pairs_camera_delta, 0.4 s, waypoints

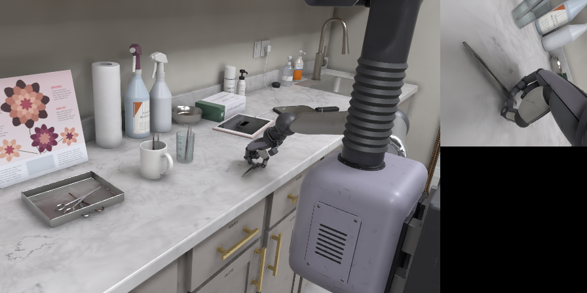R 115 64 1322, 3 86 52, -84 -26 48, 3, tips 14 26 90, 16 44 92, 6 38 53, -9 36 47. Camera 558, 6 -92 -38

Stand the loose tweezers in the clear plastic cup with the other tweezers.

position x=+0 y=+0 z=+0 grip=+2 thumb thumb_x=+0 thumb_y=-2 thumb_z=+0 index index_x=+0 index_y=+2 index_z=+0 middle middle_x=+0 middle_y=+0 middle_z=-1 ring ring_x=+0 ring_y=+0 ring_z=+0
